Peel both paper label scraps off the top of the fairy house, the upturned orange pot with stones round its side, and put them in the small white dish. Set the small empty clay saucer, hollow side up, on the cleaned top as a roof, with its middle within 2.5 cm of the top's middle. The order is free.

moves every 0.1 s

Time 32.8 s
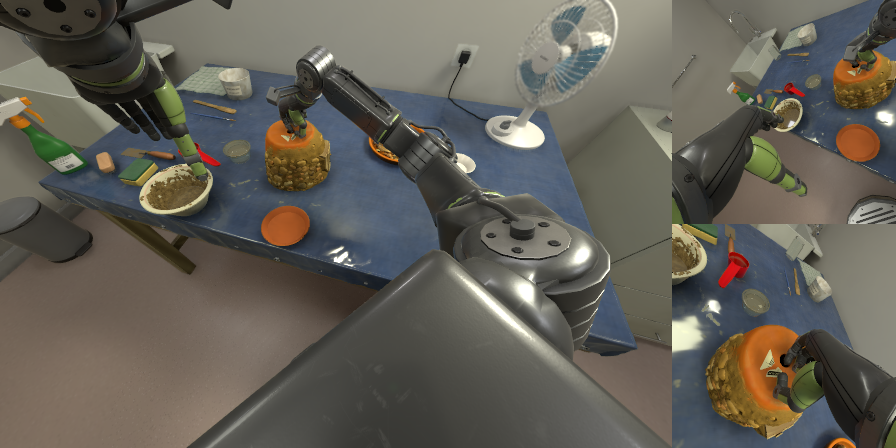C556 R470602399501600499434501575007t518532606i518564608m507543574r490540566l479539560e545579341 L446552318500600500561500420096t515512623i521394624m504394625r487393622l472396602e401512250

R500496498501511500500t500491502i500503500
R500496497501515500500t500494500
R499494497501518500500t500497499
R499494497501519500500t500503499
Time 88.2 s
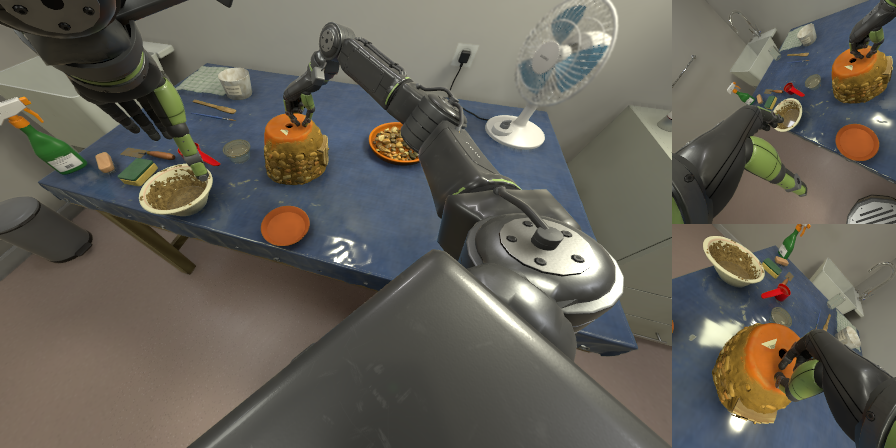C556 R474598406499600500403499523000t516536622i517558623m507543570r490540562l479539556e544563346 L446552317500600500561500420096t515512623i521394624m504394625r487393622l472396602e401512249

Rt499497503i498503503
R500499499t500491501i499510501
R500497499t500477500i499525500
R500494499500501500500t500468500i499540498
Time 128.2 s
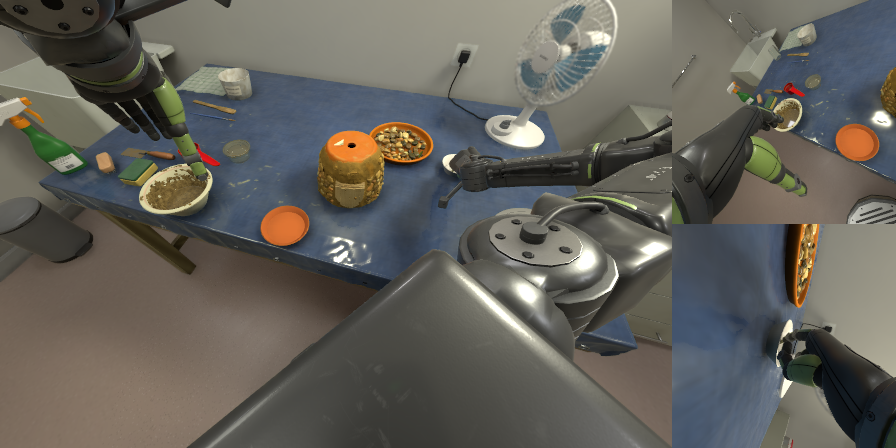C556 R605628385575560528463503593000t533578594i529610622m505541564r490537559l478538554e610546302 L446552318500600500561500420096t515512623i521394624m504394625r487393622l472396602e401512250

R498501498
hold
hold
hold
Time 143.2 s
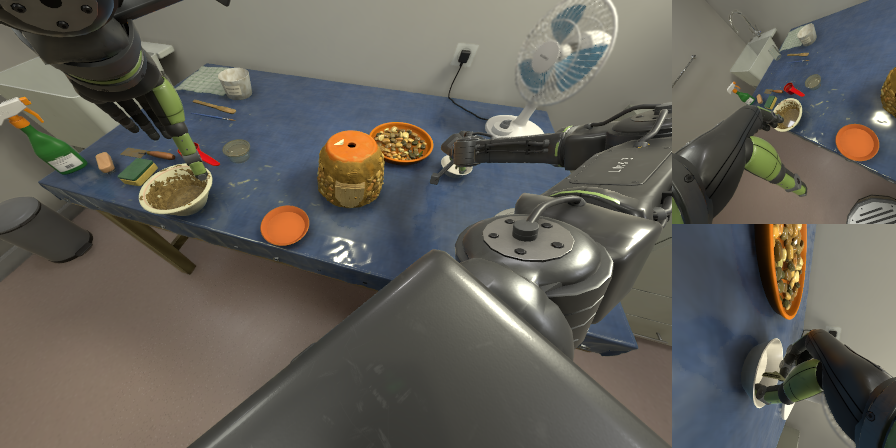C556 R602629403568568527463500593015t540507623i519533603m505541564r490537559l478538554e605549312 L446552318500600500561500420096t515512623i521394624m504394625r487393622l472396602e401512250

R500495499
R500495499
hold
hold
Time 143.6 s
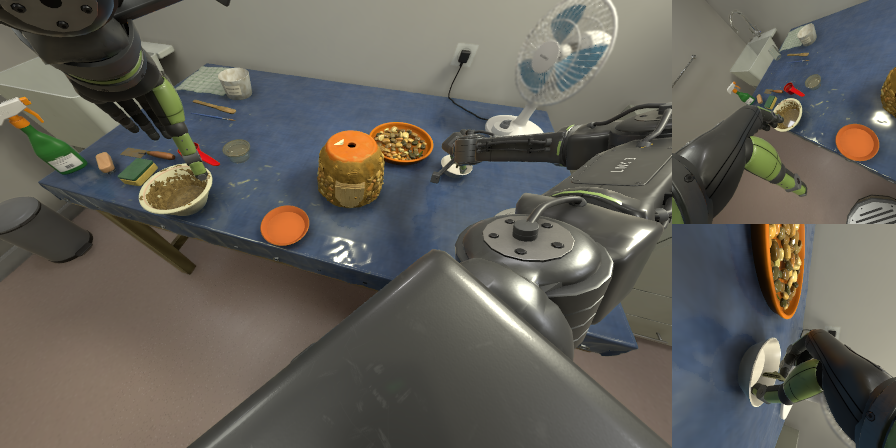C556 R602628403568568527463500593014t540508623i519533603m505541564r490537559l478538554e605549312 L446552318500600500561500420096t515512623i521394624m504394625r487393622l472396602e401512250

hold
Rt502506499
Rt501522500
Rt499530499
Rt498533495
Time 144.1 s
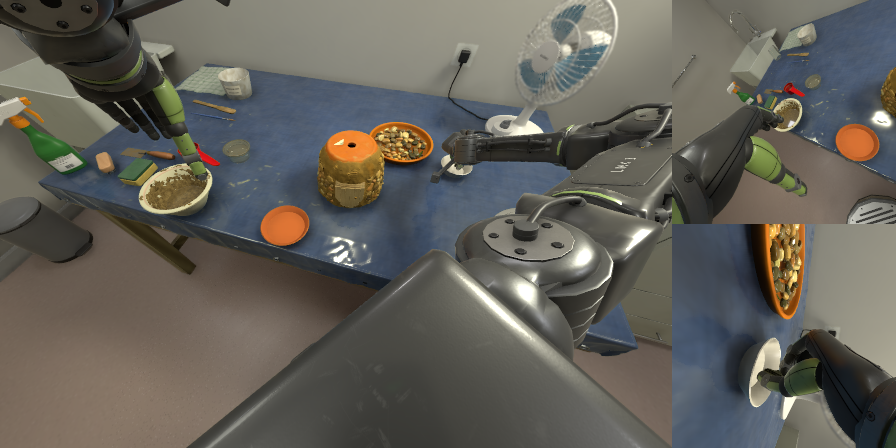C556 R602628403568568527463500593000t540532623i519533603m505541564r490537559l478538554e605549312 L446552318500600500561500420096t515512623i521394624m504394625r487393622l472396602e401512250

Rt498532491
Rt498523491
Rt498520491i501500499
Rt498515492i501499498
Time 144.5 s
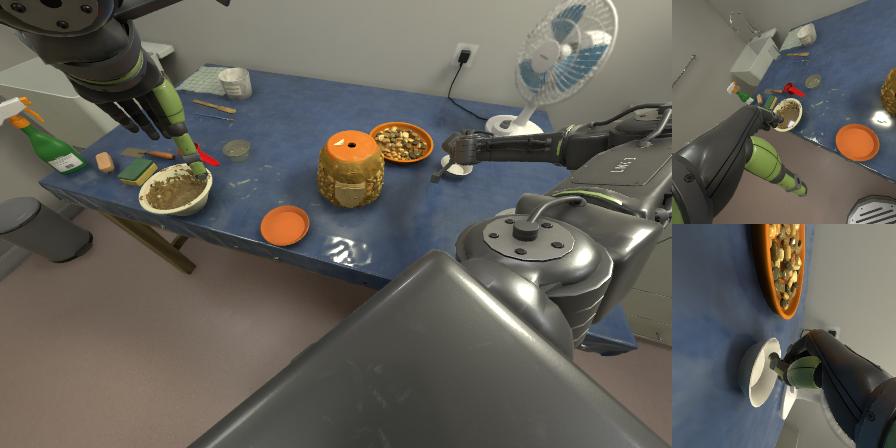C556 R602628403568568527463500593000t540561612i520535603m505541564r490537559l478538554e605549312 L446552318500600500561500420096t515512623i521394624m504394625r487393622l472396602e401512250

Rt498510494i501498497
Rt498499500i500496497
Rt498488505i499495496
Rt499487505i498495496
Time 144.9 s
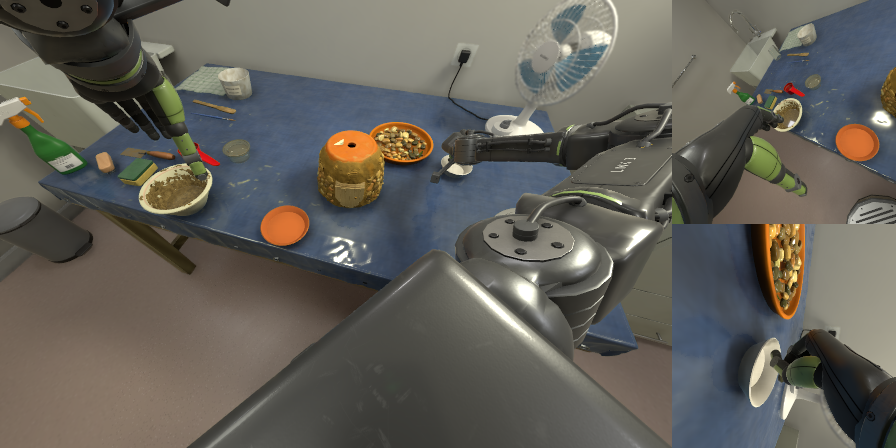C556 R602628403568568527463500593000t540560612i520531601m505541564r490537559l478538554e605549312 L446552318500600500561500420096t515512623i521394624m504394625r487393622l472396602e401512250

Rt501494504i499501501l499500500
Rt514476508i500505505
Rt517463506i501508507
Rt511469503i501503502
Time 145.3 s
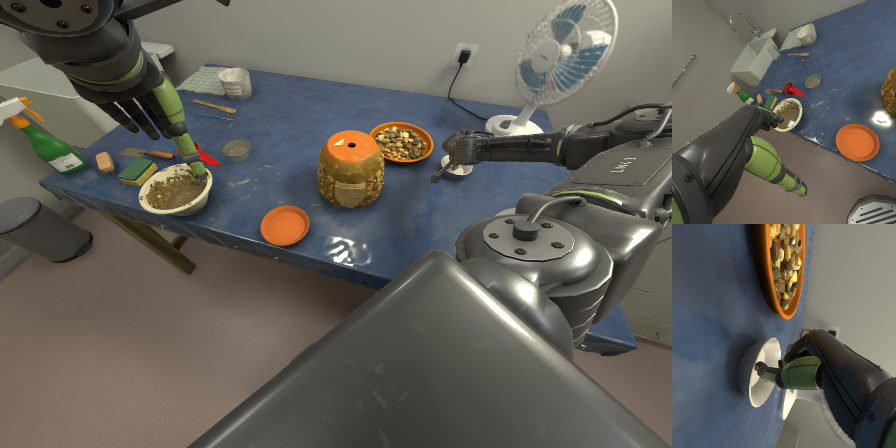C556 R602628403568568527463500593000t554529620i519536606m505541564r490537559l477538554e605549312 L446552318500600500561500420096t515512623i521394624m504394625r487393622l472396602e401512250

Rt503475500i500499498
Rt499486500i500497497
hold
hold
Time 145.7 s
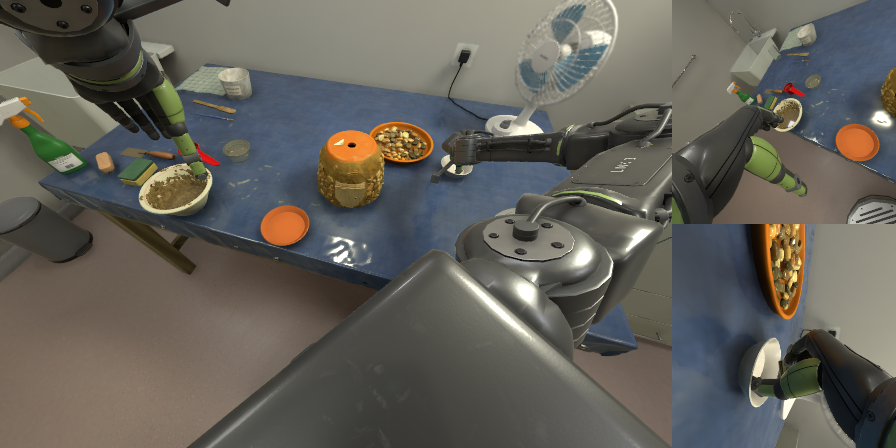C556 R602628403568568527463500593011t554511620i520534603m505541564r490537559l477538554e605549312 L446552318500600500561500420096t515512623i521394624m504394625r487393622l472396602e401512250

Ri500499500
hold
hold
hold
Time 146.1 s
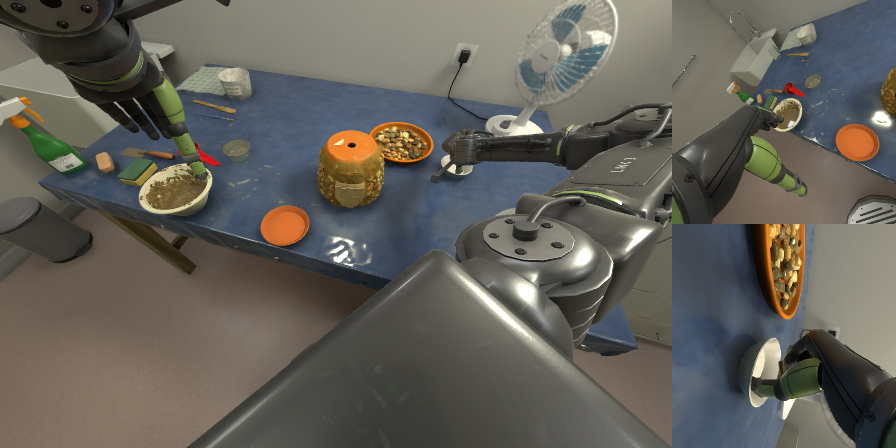C556 R602628403568568527463500593011t554511620i520533603m505541564r490537559l477538554e605549312 L446552318500600500561500420096t515512623i521394624m504394625r487393622l472396602e401512250

R500496498497500507500
R500494497494500514500
R501492497494500517500
R501493497494500517500
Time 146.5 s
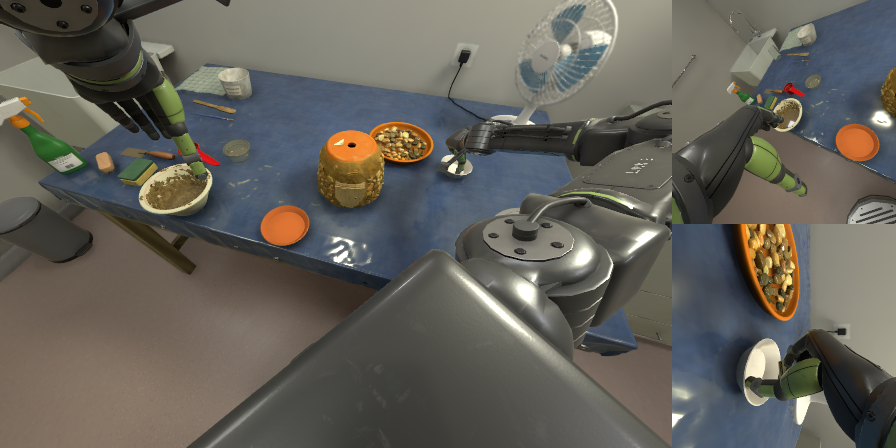C556 R601627402553582521463500593011t554510620i520533603m505541564r490537559l477538554e607547309 L446552318500600500561500420096t515512623i521394624m504394625r487393622l472396602e401512250

R500494498493500517500
R500495498493500517500
R500496499494500517500
R501497499494501517500
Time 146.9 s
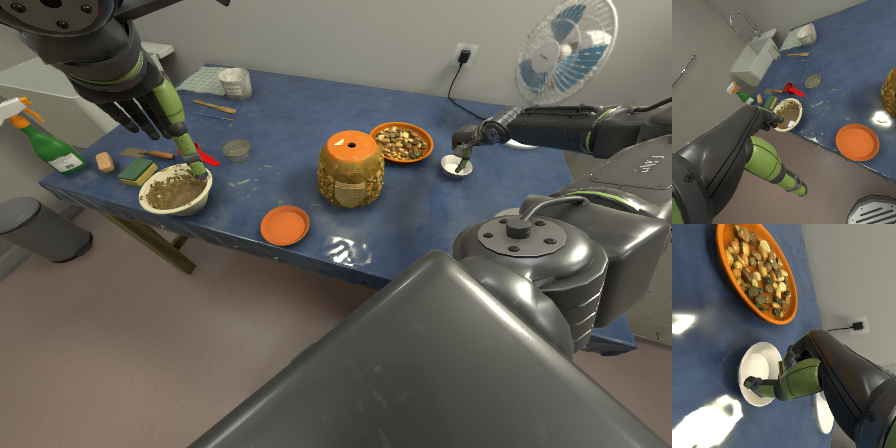C556 R601626402531594512463500593011t554510620i520533603m505541564r490537559l477538554e607544308 L446552318500600500561500420096t515512623i521394624m504394625r487393622l472396602e401512250

R501498498493501517500
R499499498493500518500
R498500499493500518500
R498499499494500516500
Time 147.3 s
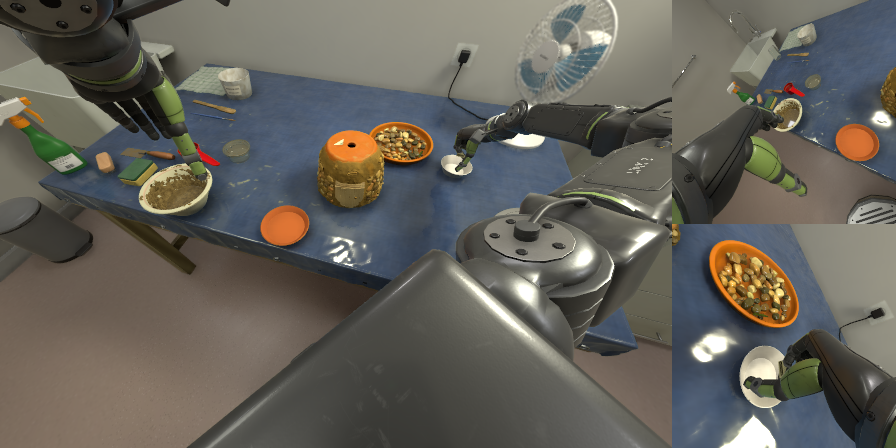C556 R600626402506600502464500593011t554510620i520533603m505541564r490537559l477538554e606547309 L446552318500600500561500420096t515512623i521394624m504394625r487393622l472396602e401512250

R498498499497499510500
R498498499499499504500
R499498498
hold
hold
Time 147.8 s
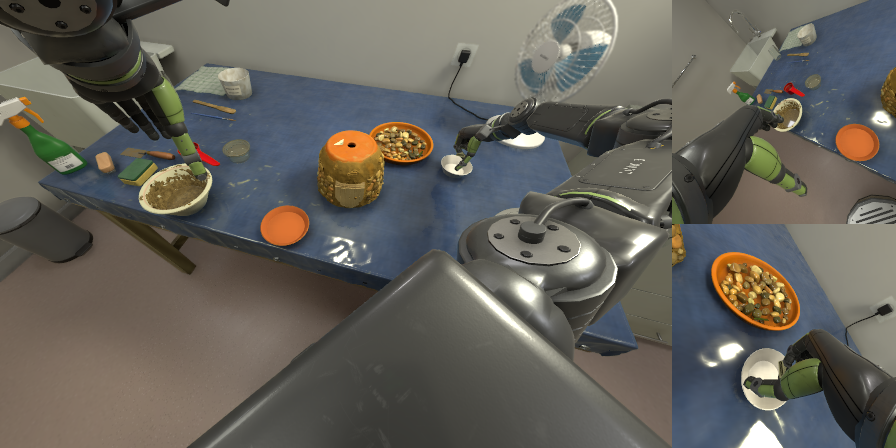C556 R599626401500600500463500593011t554510620i520533603m505541564r490537559l477538554e606548311 L446552318500600500561500420096t515512623i521394624m504394625r487393622l472396602e401512250

hold
Rt476504504
Rt476519504
Rt477519503
Rt484514501
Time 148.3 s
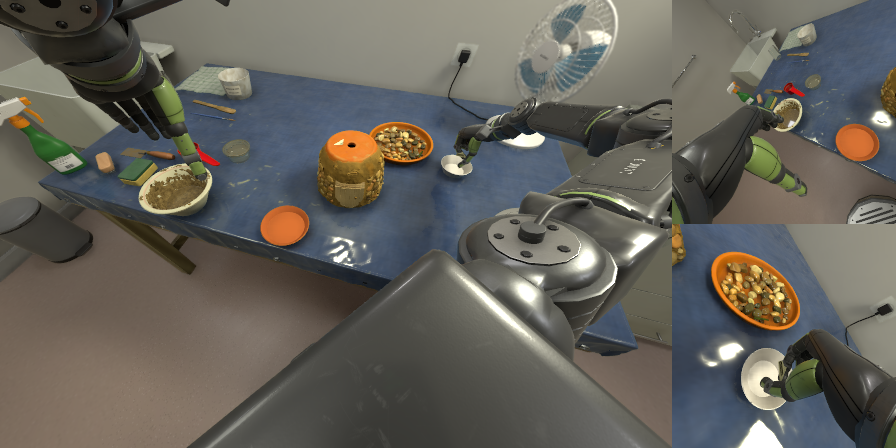C556 R599626401500600500463500593000t530525625i520533603m505541564r490537559l477538554e606548311 L446552318500600500561500420096t515512623i521394624m504394625r487393622l472396602e401512250

Rt489506500
hold
hold
hold
hold
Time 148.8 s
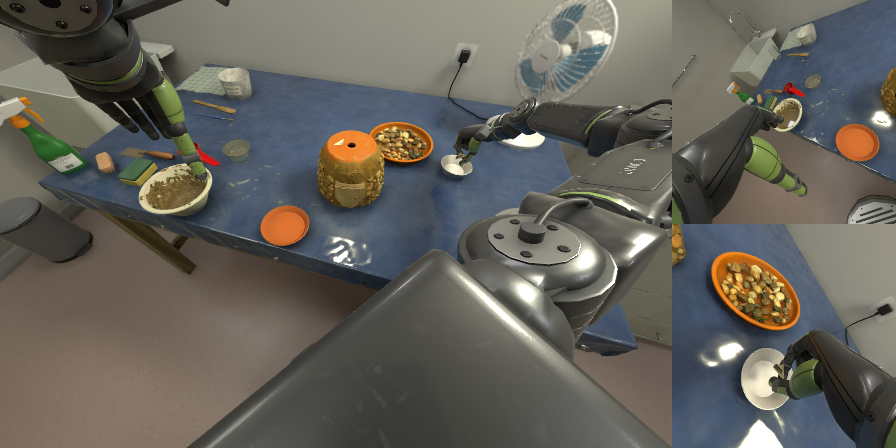C556 R599626401500600500463500593000t520528625i520534603m505541564r490537559l477538554e606548311 L446552318500600500561500420096t515512623i521394624m504394625r487393622l472396602e401512250

Rt507490499i500505506
Rt507496499i501507508
Rt507498500i501508508
Rt506502500i502506506
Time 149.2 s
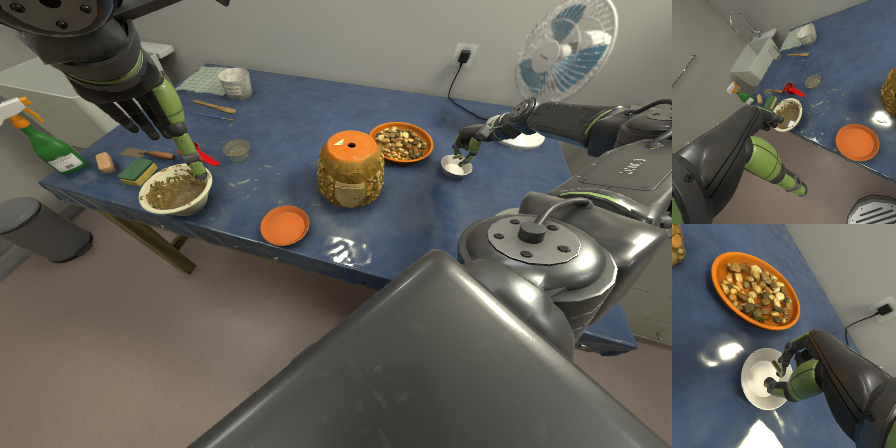C556 R599626401500600500463500593002t528524625i521541612m505541564r490537559l477538554e606548310 L446552318500600500561500420096t515512623i521394624m504394625r487393622l472396602e401512250

Rt506501500i501504504
Rt507500499i500503504
Rt505500499i499503503
Ri499503503
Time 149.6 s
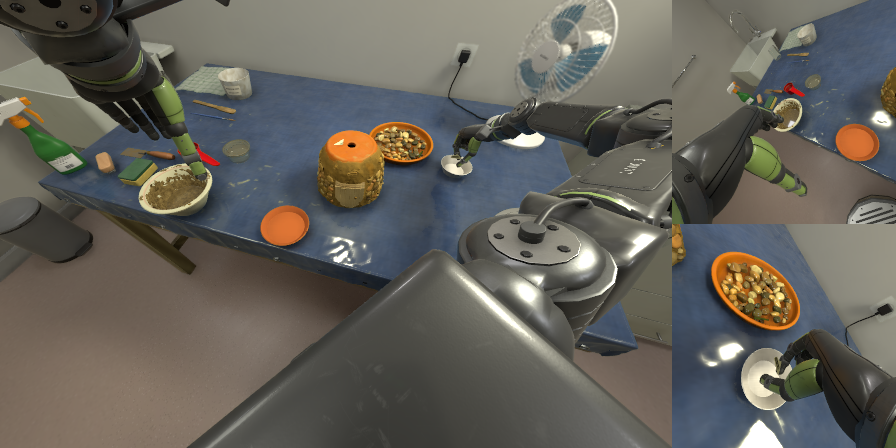C556 R599626401500600500463500593004t535525624i520546617m505541564r490537559l477538554e606548310 L446552318500600500561500420096t515512623i521394624m504394625r487393622l472396602e401512250

Ri500503503
Ri500503503
Ri500503503
Ri500503503
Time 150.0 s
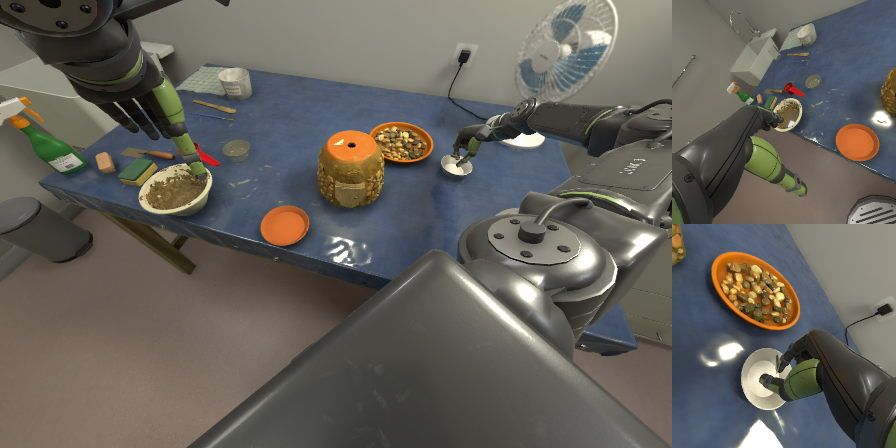C556 R599626401500600500463500593006t536525624i520550621m505541564r490537559l477538554e606548311 L446552318500600500561500420096t515512623i521394624m504394625r487393622l472396602e401512250

Ri500504503
R503498496i501504503
R507498494i501505502
R506498495
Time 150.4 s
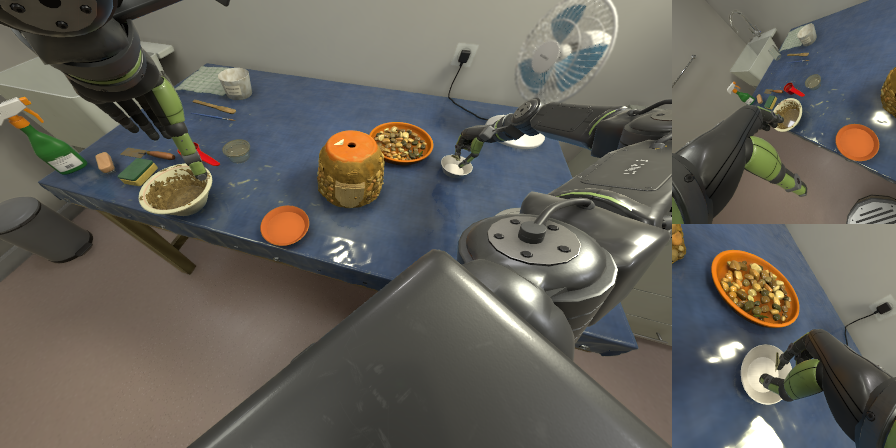C556 R601626400500600500463500593009t536525624i521556625m505541564r490537559l477538554e606548310 L446552318500600500561500420096t515512623i521394624m504394625r487393622l472396602e401512250

hold
hold
hold
Rt498512501
Rt498515500
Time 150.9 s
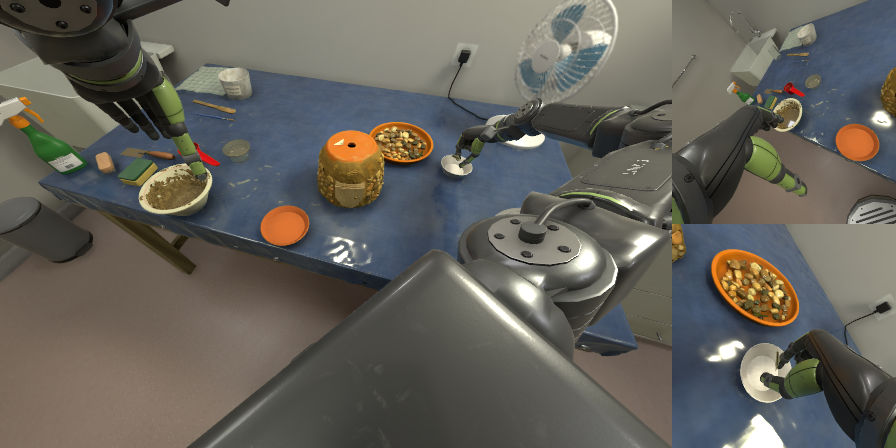C556 R602626400500600500463500593003t535530624i521557625m505541564r490537559l477538554e606548310 L446552318500600500561500420096t515512623i521394624m504394625r487393622l472396602e401512250

hold
hold
hold
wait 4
Rt488509498
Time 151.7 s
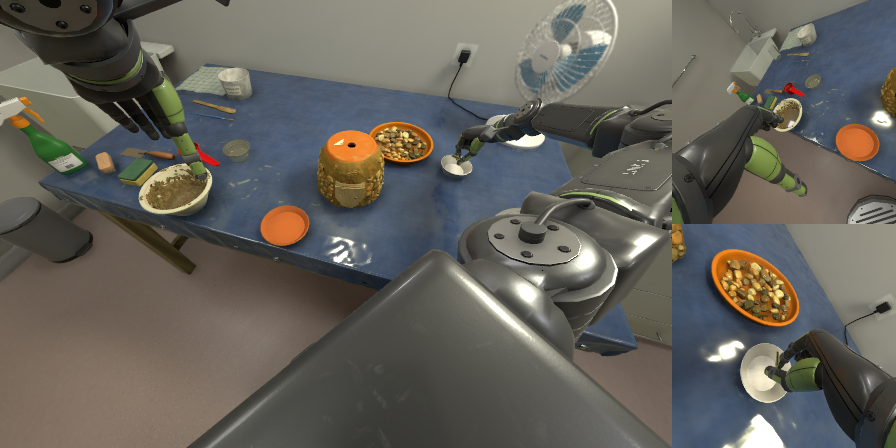C556 R602626400500600500463500593000t534539624i521557625m505541564r490537559l477538554e606548310 L446552318500600500561500420096t515512623i521394624m504394625r487393622l472396602e401512250

hold
Rt491507498
Rt495505497i499499501
Rt494506496i499496500
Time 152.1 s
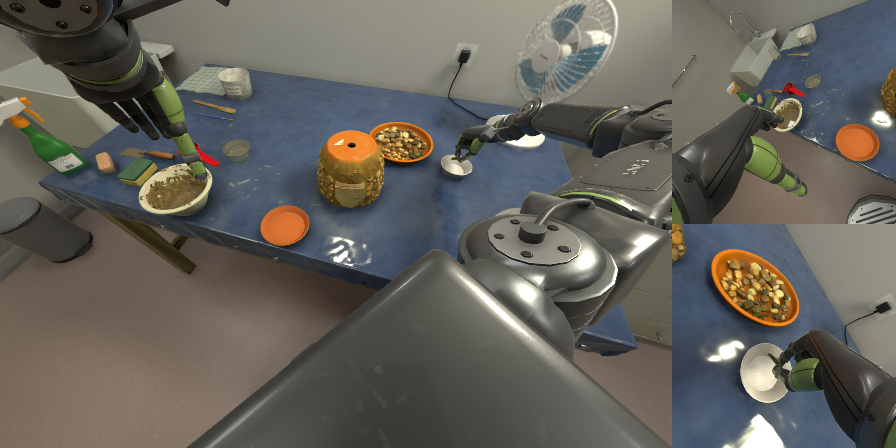C556 R602626400500600500463500593000t522547622i521559626m505541564r490537559l477538554e606548310 L446552318500600500561500420096t515512623i521394624m504394625r487393622l472396602e401512250

Rt495507495i499494499
Ri499492498
Rt500505498i500491497
Rt505504500
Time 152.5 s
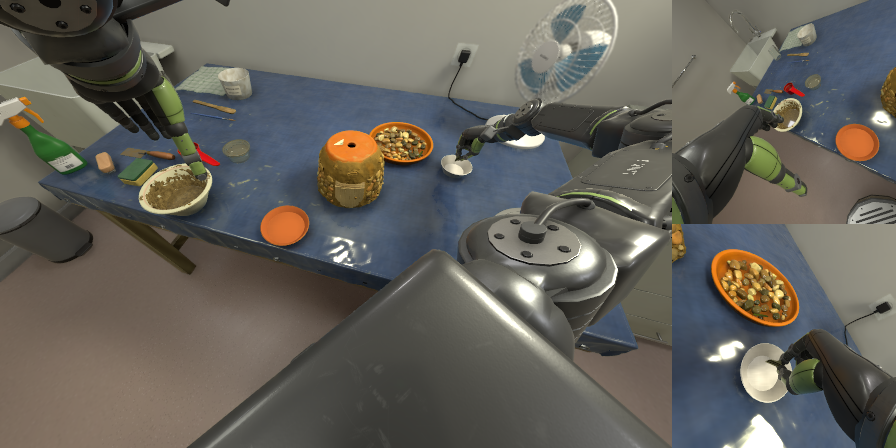C556 R602626400500600500463500593000t517549619i520558626m505541564r490537559l477538554e606548310 L446552318500600500561500420096t515512623i521394624m504394625r487393622l472396602e401512250

hold
hold
Rt504487503i500499499
Rt506480504i499501499
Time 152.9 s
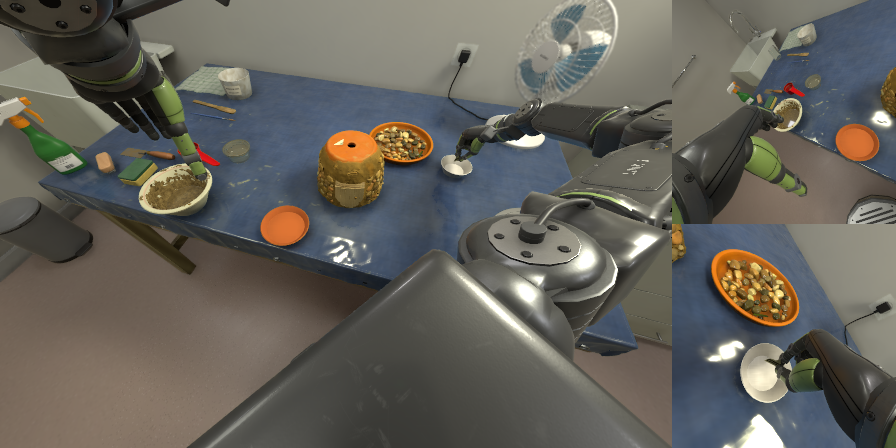C556 R602626400500600500463500593000t520546622i521558626m505541564r490537559l477538554e606548310 L446552318500600500561500420096t515512623i521394624m504394625r487393622l472396602e401512250

Rt507477503
Rt501493501i499501499
Rt497507499i500499499
Rt496512498i501497500
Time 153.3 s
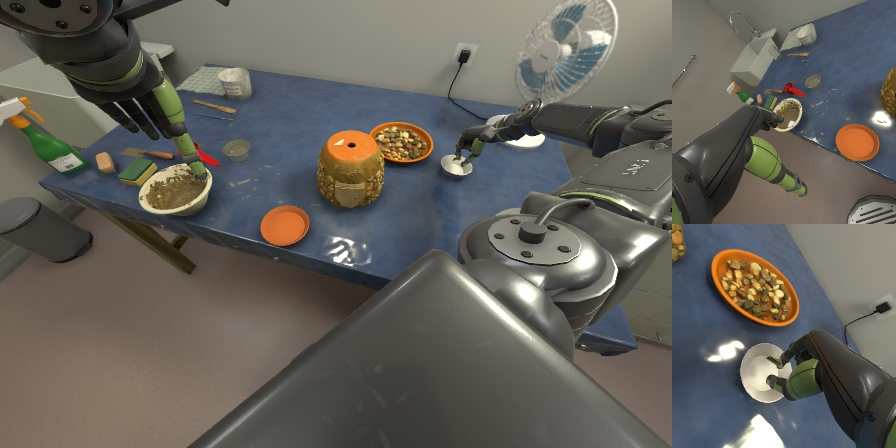C556 R602626400500600500463500593003t524531624i520558625m505541564r490537559l477538554e606548310 L446552318500600500561500420096t515512623i521394624m504394625r487393622l472396602e401512250

Rt497509499i501496500
Rt498505499i501494500
hold
Ri500500501
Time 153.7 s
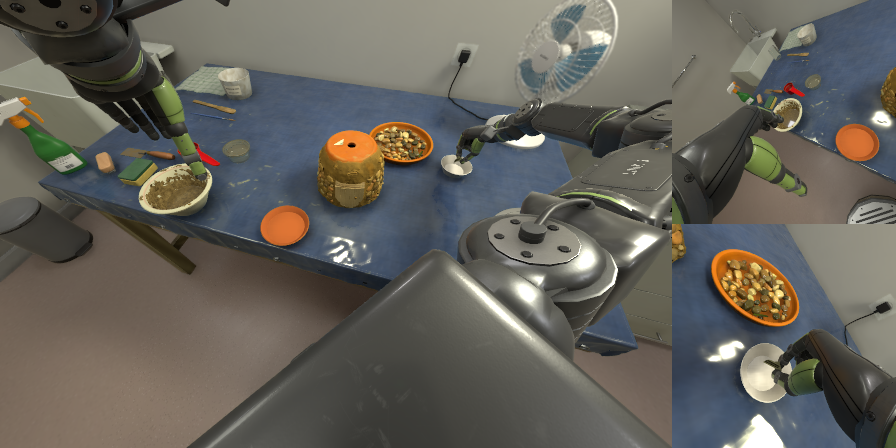C556 R602626400500600500463500593000t521540623i522553625m505541564r490537559l477538554e606548310 L446552318500600500561500420096t515512623i521394624m504394625r487393622l472396602e401512250

Rt500502500i499504501
Rt500503499i498507500
Rt500502500i497507500
Rt501500500i498507500
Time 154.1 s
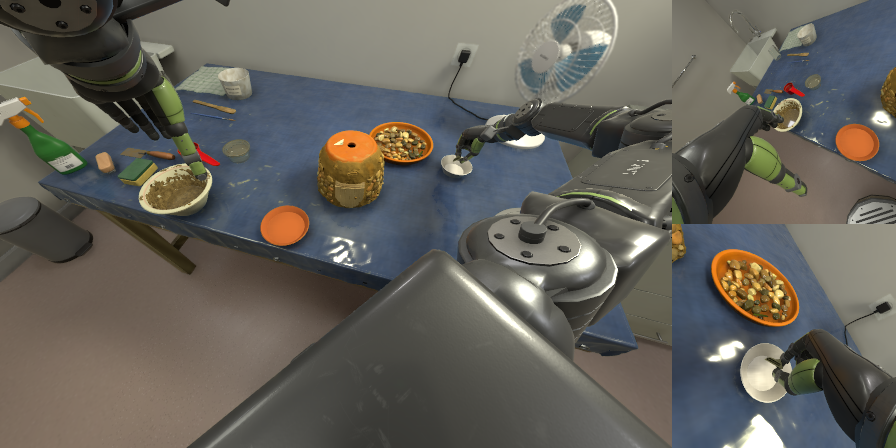C556 R602626400500600500463500593000t521542623i520559626m505541564r490537559l477538554e606548310 L446552318500600500561500420096t515512623i521394624m504394625r487393622l472396602e401512250

Rt500499500i500504500
Ri502498500
Ri503492499
Ri503492500
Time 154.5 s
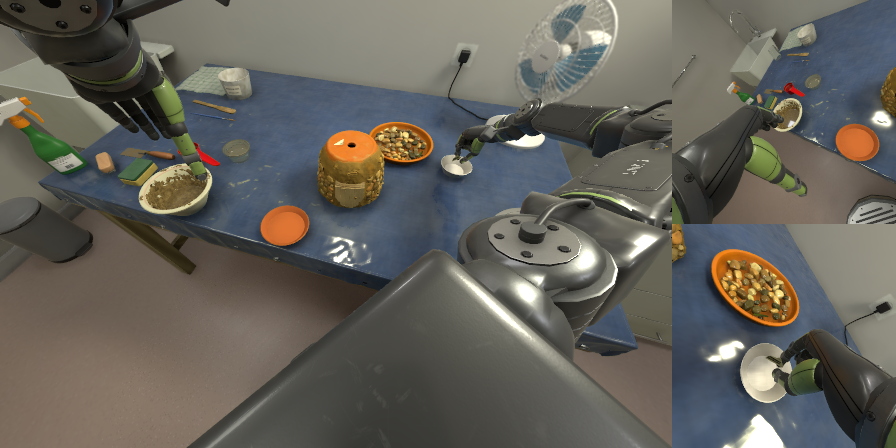C556 R602626400500600500463500593000t521542623i521559626m505541564r490537559l477538554e606548310 L446552318500600500561500420096t515512623i521394624m504394625r487393622l472396602e401512250

Ri502492499
Ri500494499
Ri498497499
R502496499502500495500i497501499
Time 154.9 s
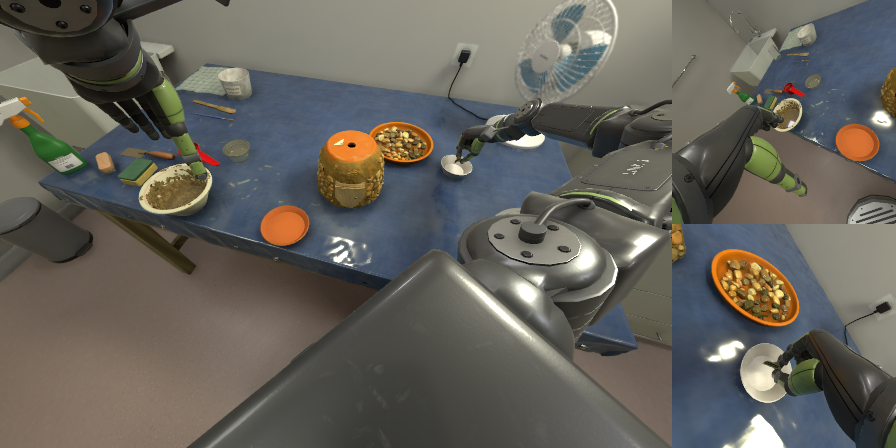C556 R602626400500600500463500593000t521540623i522553625m505541564r490537559l477538554e606548310 L446552318500600500561500420096t515512623i521394624m504394625r487393622l472396602e401512250

R505494501505500488500t500502500i498506500
R509492503506500484500i497507500
R512491504507500484500i498509501e503497496
R514491505507500484500i500506501
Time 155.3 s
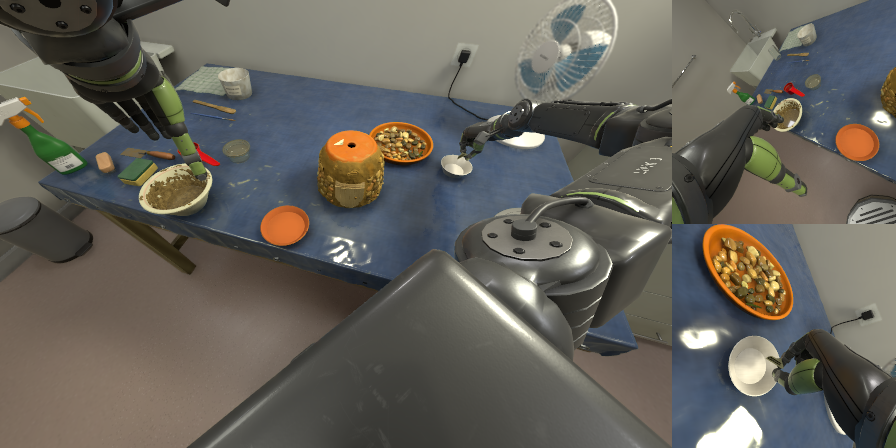C556 R606624402520598508463500593000t521542623i519561625m505541564r490537559l477538554e608546307 L446552318500600500561500420096t515512623i521394624m504394625r487393622l472396602e401512250

R515491506507500484500t500499500i503502501
R515494505506500483500i503493500
R513496505507500484500i503492500
R510499504507500484500i502492499
